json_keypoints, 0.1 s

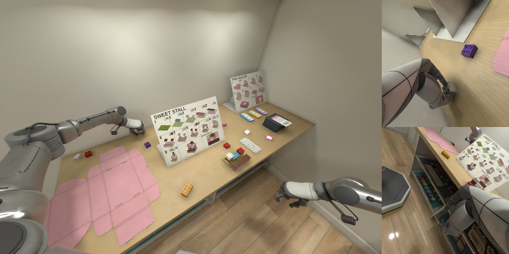R 434 -365 8, 0 -1 -100, 30 95 -1, 22, tips 14 24 134, 17 77 136, 7 47 80, -11 43 71. L 741 476 22, 27 13 -95, -44 90 0, 13, tips 15 -29 134, 16 -70 135, 7 -47 74, -11 -43 65. Base. Head 9 40. Camera 139 14 643, 76 12 -64, 16 -99 0
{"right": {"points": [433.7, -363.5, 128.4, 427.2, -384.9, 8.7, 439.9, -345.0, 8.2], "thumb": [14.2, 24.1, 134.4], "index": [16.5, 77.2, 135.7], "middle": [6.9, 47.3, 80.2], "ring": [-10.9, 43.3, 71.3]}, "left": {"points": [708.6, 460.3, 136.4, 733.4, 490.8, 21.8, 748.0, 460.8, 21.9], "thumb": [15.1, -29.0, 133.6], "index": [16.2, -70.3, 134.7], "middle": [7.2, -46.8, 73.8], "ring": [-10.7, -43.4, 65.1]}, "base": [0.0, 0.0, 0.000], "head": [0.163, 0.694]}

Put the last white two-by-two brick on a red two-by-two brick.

{"right": {"points": [433.8, -363.5, 128.3, 427.4, -385.0, 8.6, 440.0, -345.1, 8.1], "thumb": [14.3, 23.6, 134.2], "index": [16.4, 77.6, 135.6], "middle": [6.9, 47.4, 80.4], "ring": [-10.9, 43.3, 71.5]}, "left": {"points": [708.8, 460.3, 137.3, 736.3, 485.0, 22.7, 745.3, 466.6, 22.7], "thumb": [17.9, -56.5, 123.9], "index": [21.3, -43.2, 123.9], "middle": [7.2, -46.8, 70.8], "ring": [-10.7, -44.5, 62.1]}, "base": [0.0, -0.1, 0.000]}
